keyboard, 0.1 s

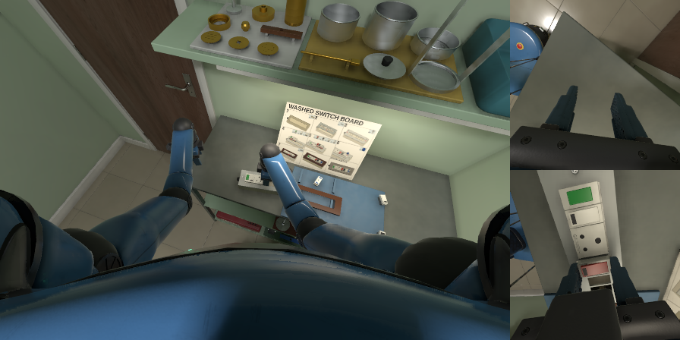R 56 836 396, 0 100 0, 18 0 98, 44. L -276 810 496, 0 100 0, -12 0 99, 50. Base. Camera 1752, 0 88 47, 100 0 0

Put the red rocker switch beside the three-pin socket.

R> x14
